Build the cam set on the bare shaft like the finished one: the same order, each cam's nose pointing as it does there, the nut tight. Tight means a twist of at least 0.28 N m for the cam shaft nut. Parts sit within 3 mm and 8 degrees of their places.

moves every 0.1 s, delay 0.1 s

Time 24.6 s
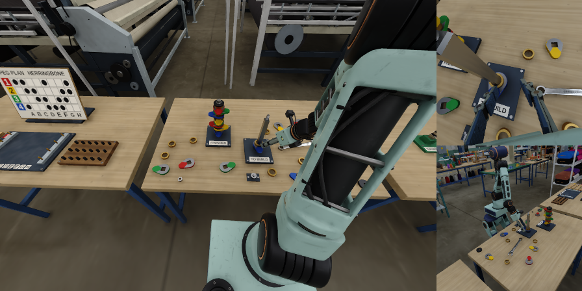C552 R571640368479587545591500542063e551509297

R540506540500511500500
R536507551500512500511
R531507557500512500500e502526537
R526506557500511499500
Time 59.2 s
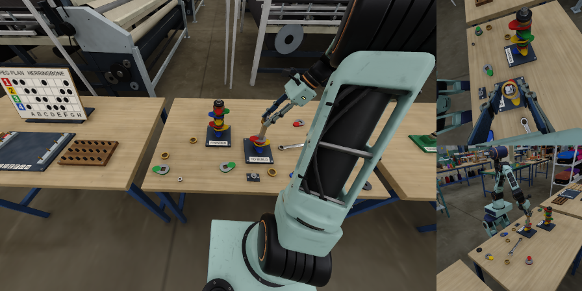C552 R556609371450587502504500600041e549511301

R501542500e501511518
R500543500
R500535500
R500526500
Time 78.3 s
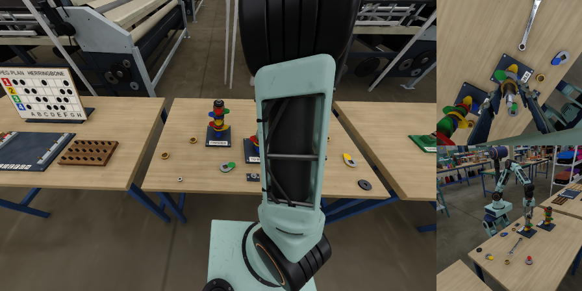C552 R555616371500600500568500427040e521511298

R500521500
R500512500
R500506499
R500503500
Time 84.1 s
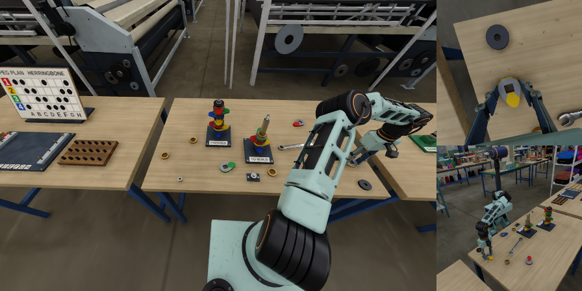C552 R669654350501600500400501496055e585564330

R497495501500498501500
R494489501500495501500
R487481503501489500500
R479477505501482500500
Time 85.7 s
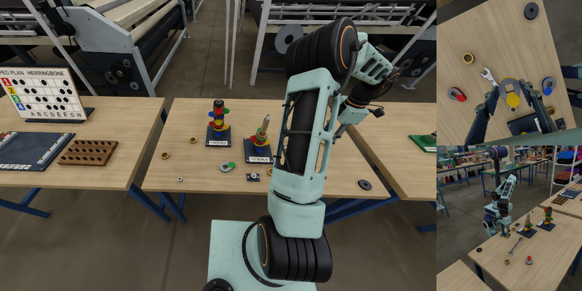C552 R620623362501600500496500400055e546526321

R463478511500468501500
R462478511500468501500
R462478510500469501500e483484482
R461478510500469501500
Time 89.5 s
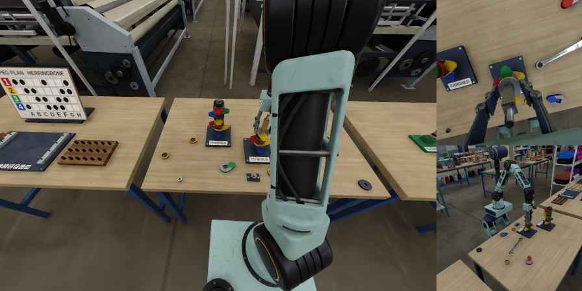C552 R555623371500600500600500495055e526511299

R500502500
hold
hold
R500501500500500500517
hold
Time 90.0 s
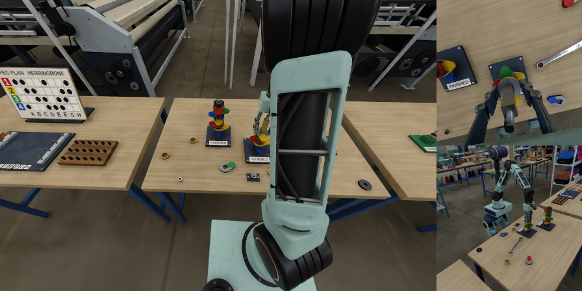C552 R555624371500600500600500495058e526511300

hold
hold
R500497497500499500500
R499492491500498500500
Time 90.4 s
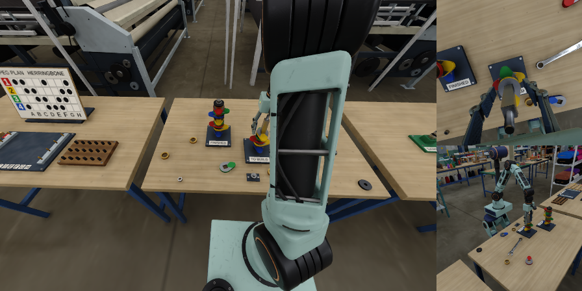C552 R555624371500600500600500496072e526511300

R493488484500496500500
R485486477500494500500
R473488475499491500500
R460494476499489500500
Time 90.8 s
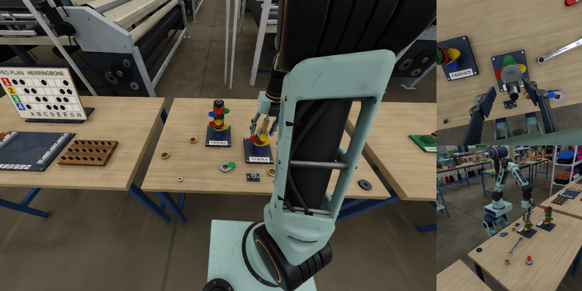C552 R549618362500600500600500505072e528505288

R449502481499488500500
R443509487500488500500
R440513494500488500497e483502499
R441515501499489500500
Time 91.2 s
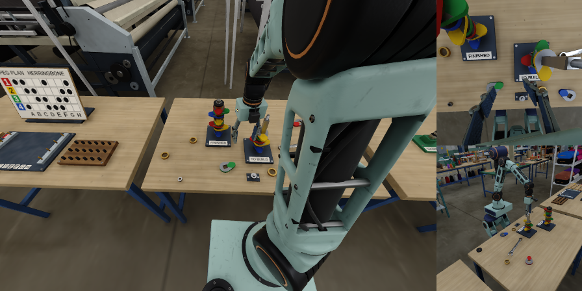C552 R525621356501600500597499523071e524504282

R441516509499489501496
R444517516500489501500
R445518523500490501500
R448518530500492501500
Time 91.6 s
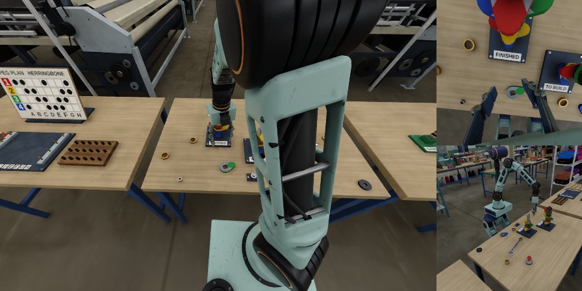C552 R503627361501600499593499537067e515508287

R452519535501493501500
R455520537501495501500
R457521535501497501500
R461522531e475533526
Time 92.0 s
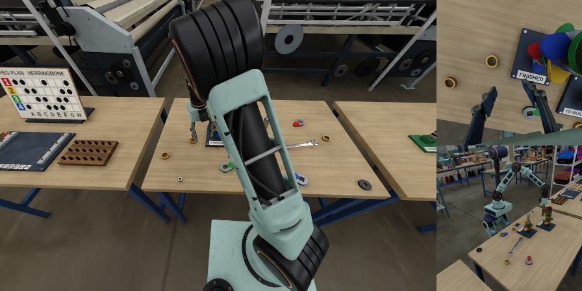C552 R482636375501600499589499545067e502519301

R468520524501499501500e480528519
R477515516e487521513
R486509510
R492504506
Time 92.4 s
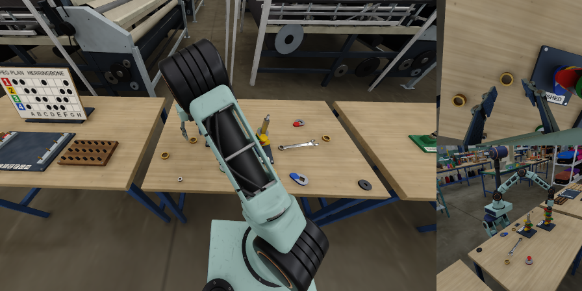C552 R469644384501600499588499547067e493532310

R496502503
R499501502
hold
hold
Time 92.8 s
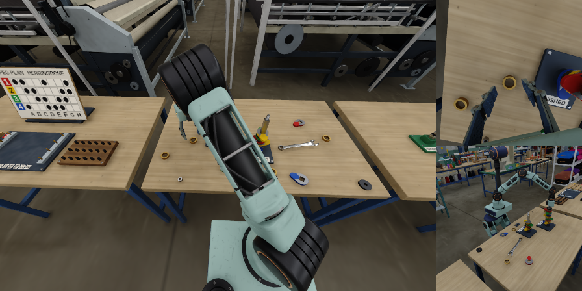C552 R467645385500600500588500547067e492534311

hold
hold
R500508500
R501516500
R501521500
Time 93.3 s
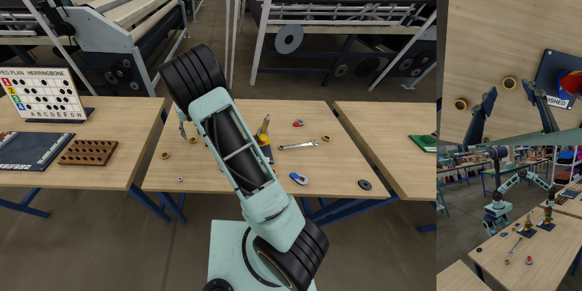C552 R467646385500600500588500547067e492534311

R500519500
R499513500
R500508500500500501470
hold
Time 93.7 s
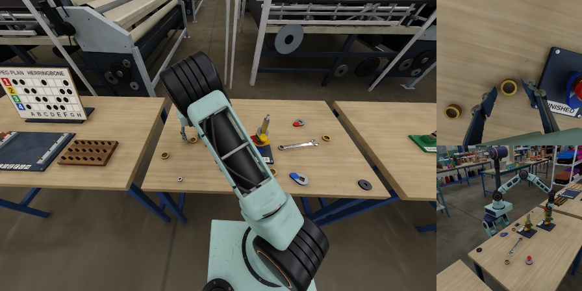C552 R467654385500600500588500547067e491538314

R500501500
hold
hold
hold
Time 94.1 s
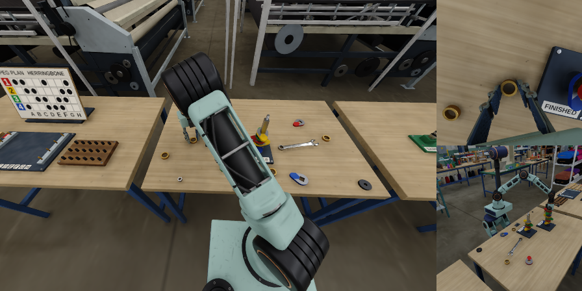C552 R467654385500600500588500547040e491538314

R500499500
R502493499
R505485497
R515476492
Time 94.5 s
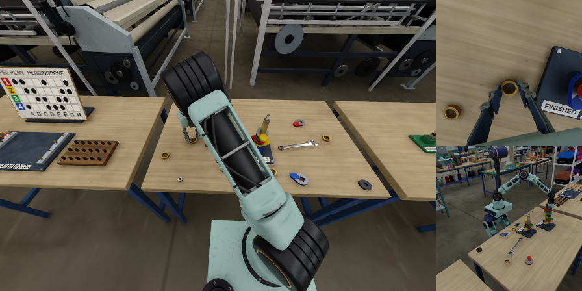C552 R468652385500600500588500547040e492536313

R525470487
R535465481
R541464478
R545463479e524468473
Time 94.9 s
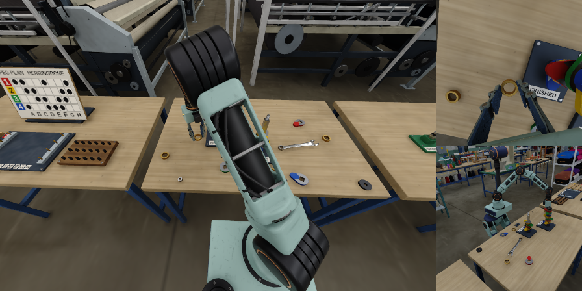C552 R480639378499600501588501547040e502521303

R547463483e524473475
R547464490
R549464497
R551464502
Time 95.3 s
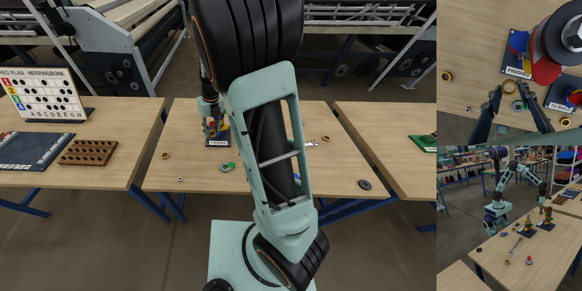C552 R500623372499600501588501547040e513511294

R553464504
R552465504
R551467503
R551468503
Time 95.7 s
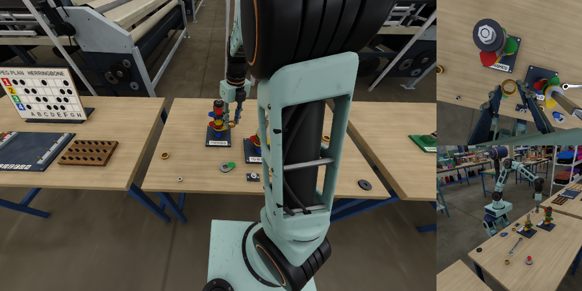C552 R523608374499600500588501547040e523507291

R550469503
R544473502
R534479501
R523486501
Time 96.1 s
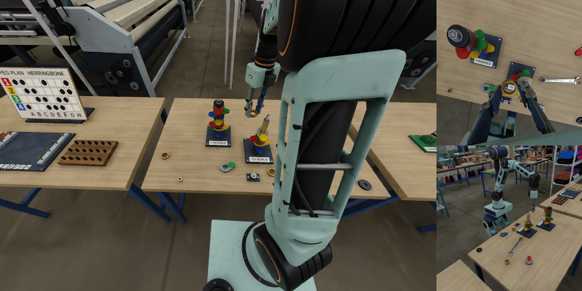C552 R543595375499600500588501547040e529506290

R515491501
R508495500
R504497500
hold
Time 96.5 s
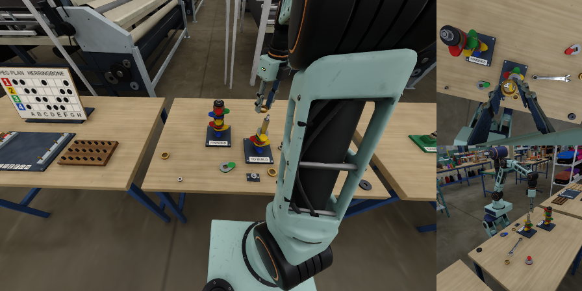C552 R549592375500600500588501547040e530506290

hold
hold
R500500500
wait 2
R506500496
R513502492
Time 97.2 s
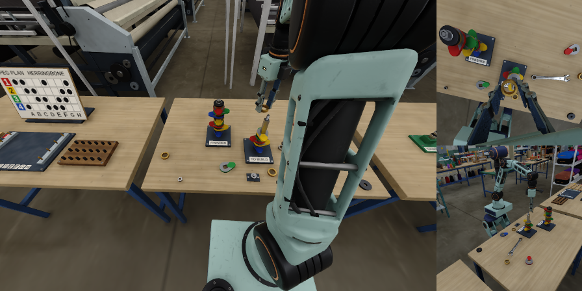C552 R549591375500600500588500547040e531506290

R514507491
R511512493
R506516496
R503518498
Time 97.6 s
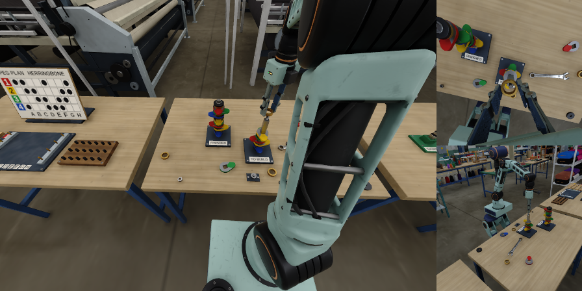C552 R554594372500600500588500547040e532505289

R500517499
R500514500e495502505
R500514500
R499517500
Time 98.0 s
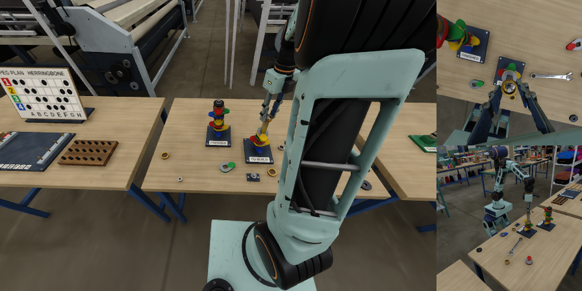C552 R555602371500600500588500547040e531506291

R500525500
R500533500
R500532500
R500526500
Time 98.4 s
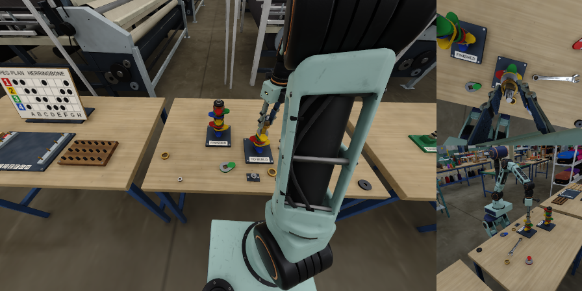C552 R555614371500600500588500547040e530508296

R500517500
R500510500
R500505500
R500502500
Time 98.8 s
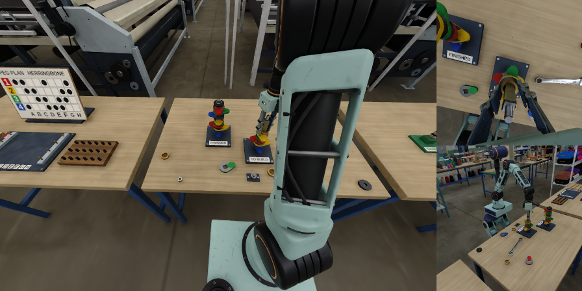C552 R555621371500600500588500547040e530509298

R500502500
hold
hold
R500502500500500500517
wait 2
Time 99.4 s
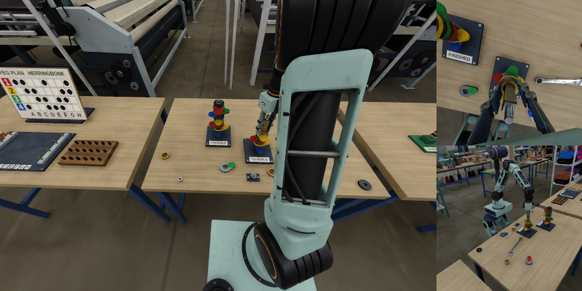C552 R555621371500600500588500547044e530509298

hold
hold
hold
R502499497
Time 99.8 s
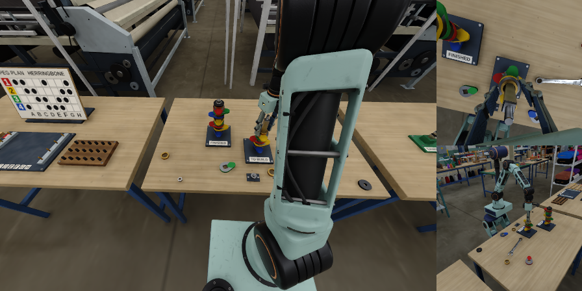C552 R555621371500600500588500547057e530510298

R505495491500498500500
R512492482500495500500
R521492472500492500500
R529499464500489500517
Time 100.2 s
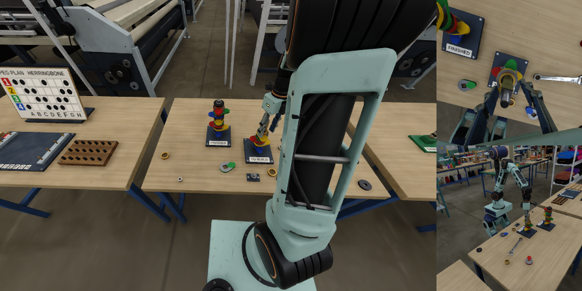C552 R561619364500600500585500553057e533506292

R533509461500485500500
R537519461500482500520
R538526463500482500500
R538529465499484499500
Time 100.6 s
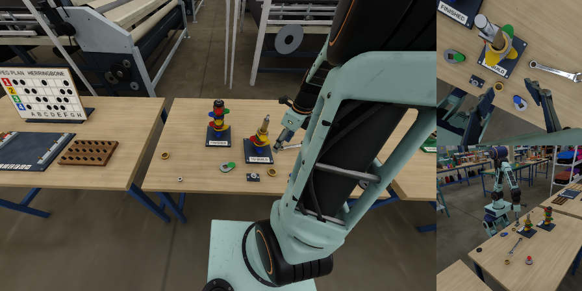C552 R576626347499600501570500572080e540504286

R539531464499486499500
R538530466500489500500
R536528469500491500500
R528522476500493499500e514507512
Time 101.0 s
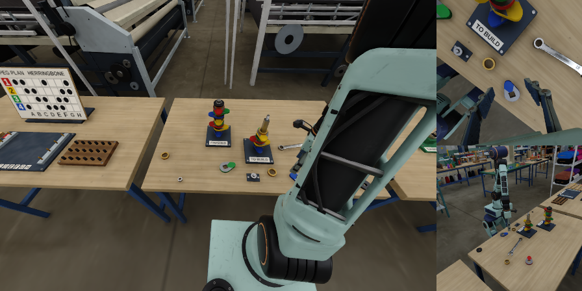C552 R593639332499600500556500583080e548506291

R520516481500495499500
R513510488500496499500
R508505494
R504503497
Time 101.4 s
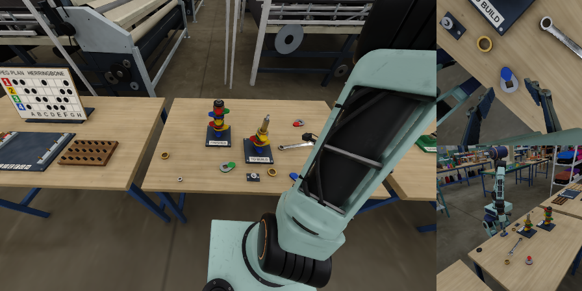C552 R599644327500600500551500586080e552508294

hold
hold
hold
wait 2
R500508499
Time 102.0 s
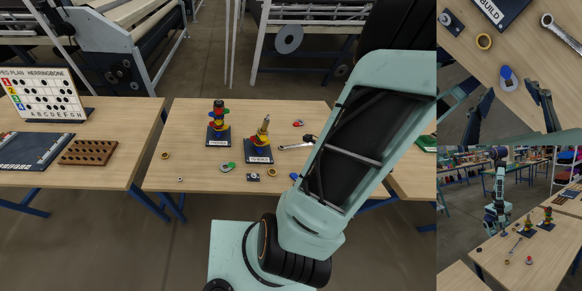C552 R600644326500600500551500586080e552508294

R500517499
R500521500
R499520500
R500514500
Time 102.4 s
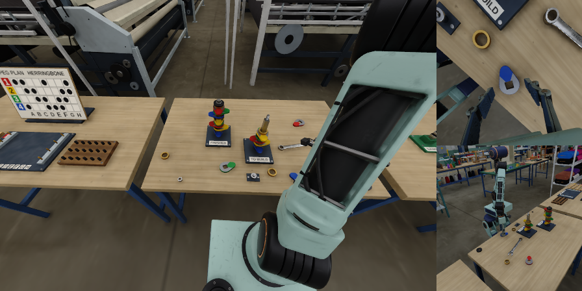C552 R600650326500600500551500586080e554510298

R500508500500499500471
R500503500
hold
hold
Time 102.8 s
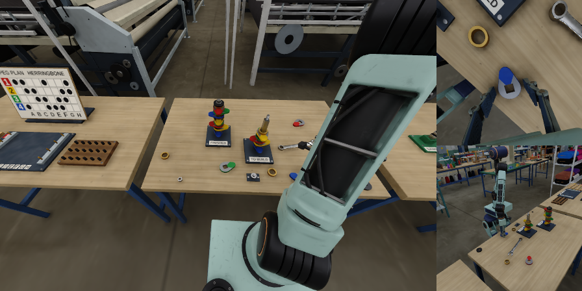C552 R600655326500600500550500587062e556512300

hold
hold
R500500500
R499493501
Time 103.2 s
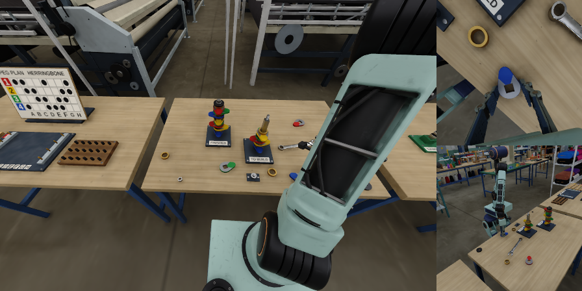C552 R600654326500600500550500587055e556512300

R496484503500499500500
R489473509500496500500
R481463516500493500500
R473456520500491500500
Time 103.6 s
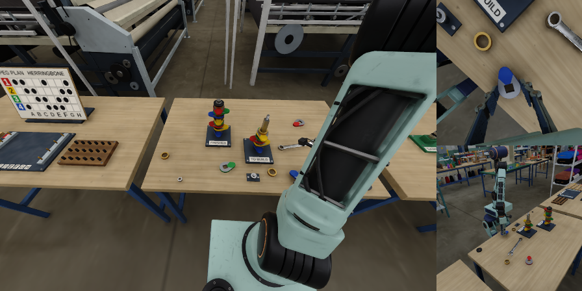C552 R596646329500600500547500588055e550507293

R469452522500489500500
R468450522500489500500
R468449521500490501500
R468450519500490501500
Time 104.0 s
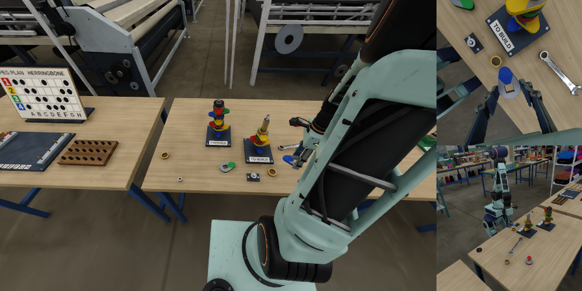C552 R583625338501600500532500595055e543502278

R468450520500491501500
R467452522500491501500
R465454525500491500500
R462460530500491500500
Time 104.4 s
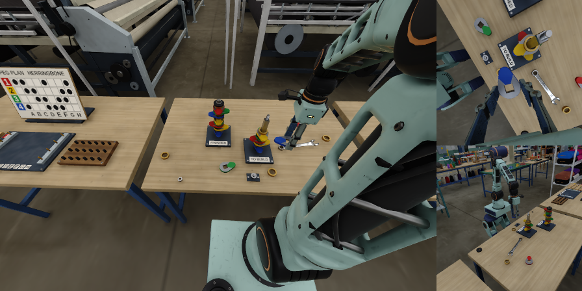C552 R570606346500600500520500598055e541500271

R461469534500492501500
R465482534500493501500
R471491531500494501500
R480497522500496501500
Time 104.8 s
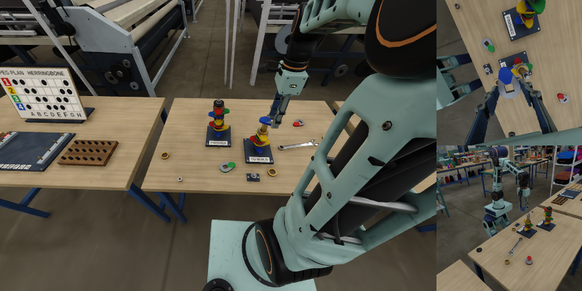C552 R553592361501600499507501600055e537502278

R487500515
R494501508501499500500
R497500504
R499499502
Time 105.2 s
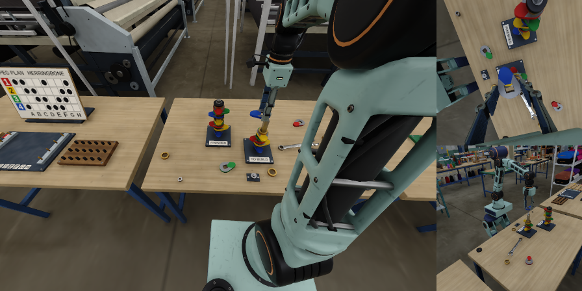C552 R547592367500600500504500600055e536503282

hold
hold
hold
hold
R507500503
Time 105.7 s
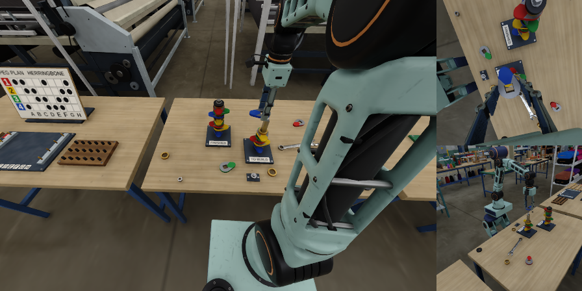C552 R547592367500600500504500600055e536503282

R513500507e498503509
R517504509e498504512
R517508509
R512513506
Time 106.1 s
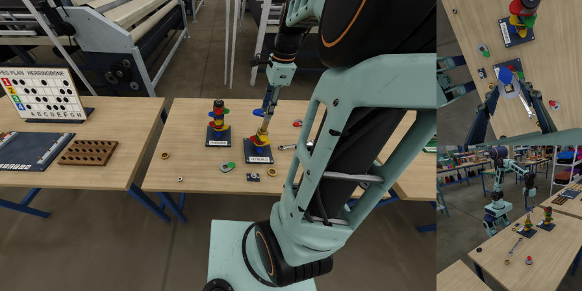C552 R553593370500600500504500600055e536504287

R505517502
R501517500
R500515500
R500513500
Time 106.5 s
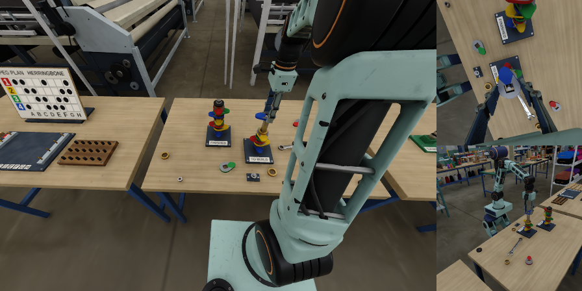C552 R555600371500600500504500600055e536505289

R500513499
R500520500
R500528500
R499529500
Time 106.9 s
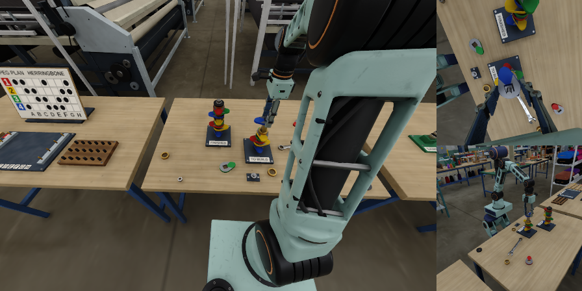C552 R555608371500600500504500600055e536506292

R499524500
R500515500
R500508500
R500504500
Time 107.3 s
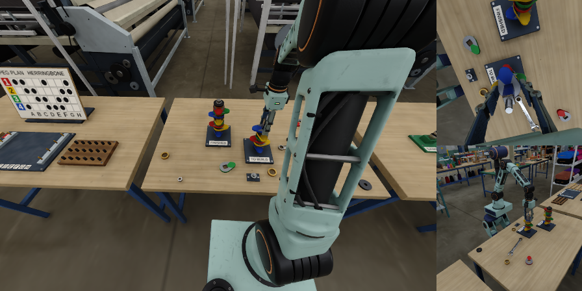C552 R555617371500600500504500600055e535508295

R500502500
hold
hold
R500502500500500500517
hold
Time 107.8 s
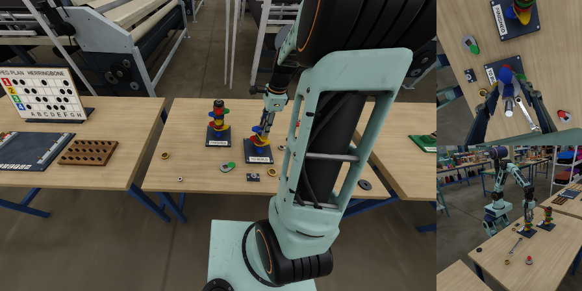C552 R555618371500600500504500600055e535508295

hold
hold
hold
hold
hold
